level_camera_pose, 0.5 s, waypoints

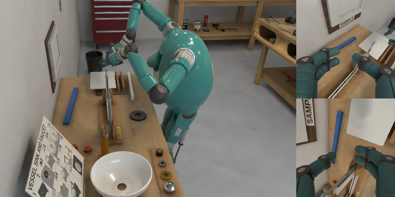R -234 818 1852, -59 78 -20, 72 62 31, 37, tips 0 -27 145, 12 26 147, -12 26 147. L -224 691 1546, -66 55 51, 61 0 79, 23, tips 0 22 144, 12 -19 146, -12 -19 146. Base. Camera 1069, 2 51 86, 100 -3 0
R441705713441578480572562531037t500500500i500500500m500500500 L444673637434555551561500579023t500500500i500500500m500500500 B500500500

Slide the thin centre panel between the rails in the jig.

R444712724435565461560576527036t500500501 L437675649434557549559500581029t500503501i500496501m500496501
